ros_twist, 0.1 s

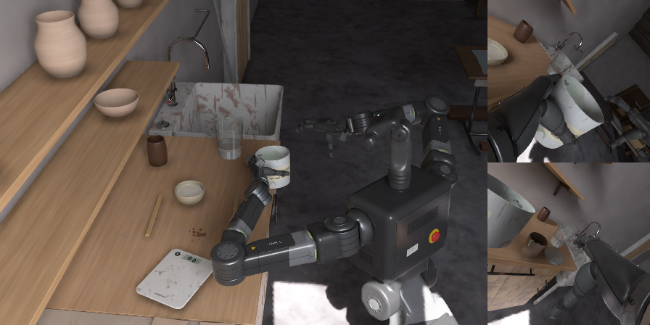R 489 -99 1082, 40 12 -91, 87 27 42, 96, tips 15 -30 113, 21 123 113, 4 124 114, -12 124 110, -29 120 89. L 484 101 1079, 15 -98 -13, -99 -16 6, 96, tips 0 19 118, 28 -110 119, 1 -107 120, -21 -104 118, -45 -97 104. Camera -790 1188 2152, 67 -51 -54, -61 -79 -2

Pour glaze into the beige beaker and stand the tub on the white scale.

right_twist: {linear: {x: 0.000, y: 0.000, z: 0.000}, angular: {x: 0.00, y: 0.00, z: 0.00}}
right_gripper: {position: 0.096}
right_thumb: {thumb_x: 0.000, thumb_y: 0.000, thumb_z: 0.000}
right_index: {index_x: 0.000, index_y: 0.000, index_z: 0.000}
right_middle: {middle_x: 0.000, middle_y: 0.000, middle_z: 0.000}
right_ring: {ring_x: 0.000, ring_y: 0.000, ring_z: 0.000}
right_little: {little_x: 0.000, little_y: 0.000, little_z: 0.000}
left_twist: {linear: {x: -0.073, y: 0.199, z: 0.024}, angular: {x: 0.02, y: -0.08, z: 0.21}}
left_gripper: {position: 0.096}
left_thumb: {thumb_x: 0.000, thumb_y: 0.000, thumb_z: 0.000}
left_index: {index_x: 0.000, index_y: 0.000, index_z: 0.000}
left_middle: {middle_x: 0.000, middle_y: 0.000, middle_z: 0.000}
left_ring: {ring_x: 0.000, ring_y: 0.000, ring_z: 0.000}
left_little: {little_x: 0.000, little_y: 0.000, little_z: 0.000}
